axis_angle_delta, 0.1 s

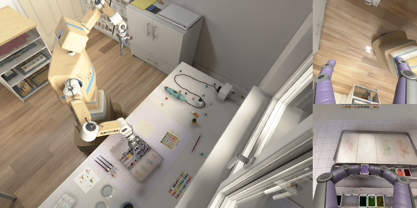R 433 -613 29, 44 -55 -71, -78 -62 0, 13, tips 0 -15 130, 0 14 131. L 370 291 192, 0 0 -100, -34 -94 0, 126, tips 0 75 146, 0 -74 147. Base. Camera 423 -1102 1406, 10 54 -84, 99 -14 2

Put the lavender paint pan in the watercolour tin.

right position: -0.1 -0.1 0.0; gripper: 1.0; thumb: 0.0 0.1 -0.1; index: 0.0 -0.2 0.0
left position: 0.0 0.0 0.0
base: 0.0 0.0 0.0
